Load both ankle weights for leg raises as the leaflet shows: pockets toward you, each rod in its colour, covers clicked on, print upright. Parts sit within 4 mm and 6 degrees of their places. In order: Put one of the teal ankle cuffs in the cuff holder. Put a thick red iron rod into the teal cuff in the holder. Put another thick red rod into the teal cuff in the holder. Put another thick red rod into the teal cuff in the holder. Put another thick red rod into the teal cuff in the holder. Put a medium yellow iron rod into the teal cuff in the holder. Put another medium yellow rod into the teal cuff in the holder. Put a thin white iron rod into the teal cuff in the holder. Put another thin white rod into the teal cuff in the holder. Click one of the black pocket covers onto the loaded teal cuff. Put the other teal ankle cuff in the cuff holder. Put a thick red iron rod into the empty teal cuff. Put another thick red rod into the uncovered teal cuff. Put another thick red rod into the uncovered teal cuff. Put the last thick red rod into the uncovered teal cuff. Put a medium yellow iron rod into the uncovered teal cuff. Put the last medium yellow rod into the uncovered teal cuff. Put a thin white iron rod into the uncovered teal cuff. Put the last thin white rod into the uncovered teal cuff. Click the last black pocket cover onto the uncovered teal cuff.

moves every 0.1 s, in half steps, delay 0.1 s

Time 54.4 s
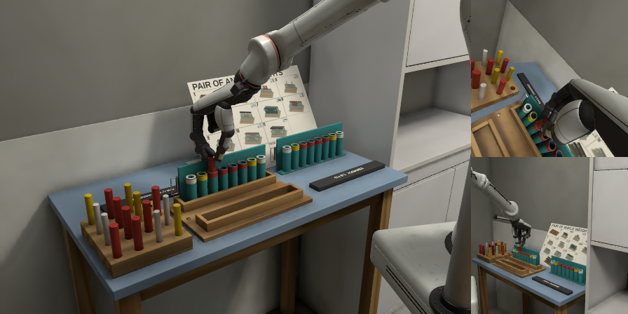C523 R485605510496600503414496551009t521551676i534582678m509580677r486561579l469559572e594496444

R476488476t500494500i500506500m500507500r500496504l501498505
R456490457500504498500t500494500m500506500r500497509l500498504
R440494441498504498500r500500507l501498508
R430494433498506498500r500499505
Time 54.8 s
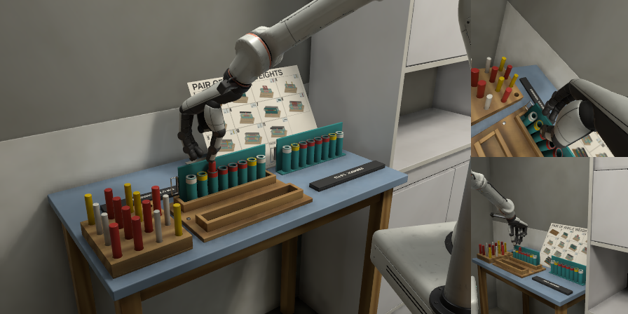C523 R476603501498600502415497553022t521545677i534588678m509588677r486558587l469557578e590496442

R430498431498506498500m500501500r500500503l500500504
R427500429500506498500r500500503l500500503
R432506434500504498500r500500503
R442520443498504500500r500500503
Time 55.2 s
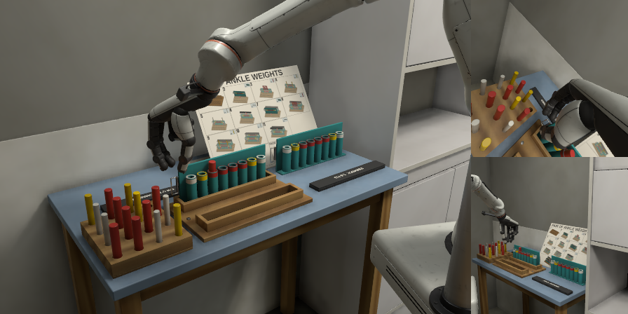C523 R460604486500600501418500557023t521544676i534589678m509588677r486558591l469556583e580500440

R458534456l501499501
R478540475498502502500r500499502
R495534493
R502522502
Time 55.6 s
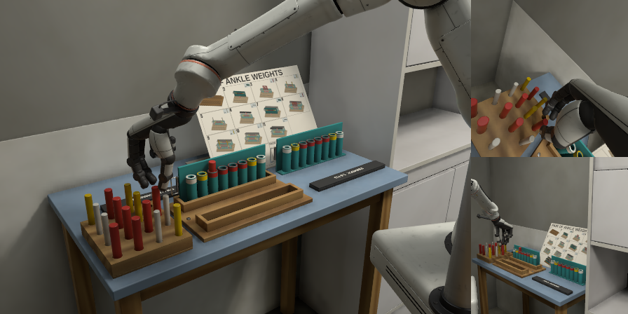C523 R454612480500600500419500558023t521544676i534589678m509588677r486557594l470555584e574504439

hold
hold
hold
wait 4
Rt500505500i500495500m500496500
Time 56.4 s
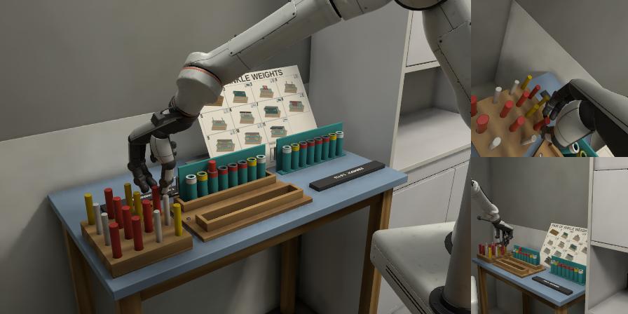C523 R454613480500600500419500558023t521544676i534589678m509588677r486557594l470555584e574504439

R504500499
R504502499i500495500m500496500
Rt500504500i500495500m500496500
R502500500t500504500i500495500m500496500
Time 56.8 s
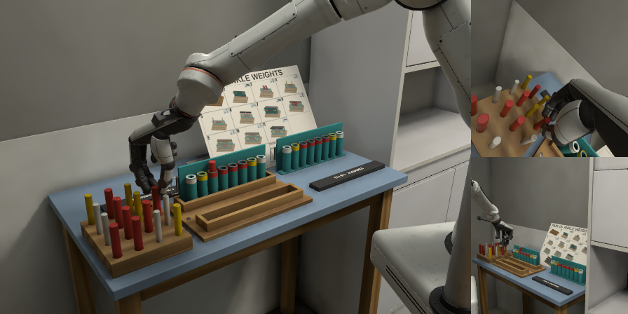C523 R454614480500600500419500558014t521549677i534583678m509584677r486557594l470555584e574504439

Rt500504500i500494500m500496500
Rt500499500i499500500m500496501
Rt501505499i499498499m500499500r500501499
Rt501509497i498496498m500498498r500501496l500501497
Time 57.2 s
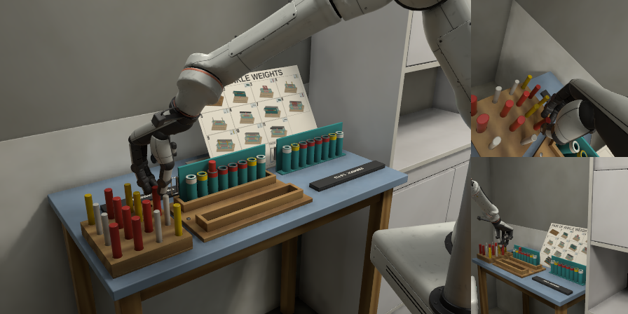C523 R454614480500600500419500558010t521549677i534581679m509580679r486557594l470555584e574504439

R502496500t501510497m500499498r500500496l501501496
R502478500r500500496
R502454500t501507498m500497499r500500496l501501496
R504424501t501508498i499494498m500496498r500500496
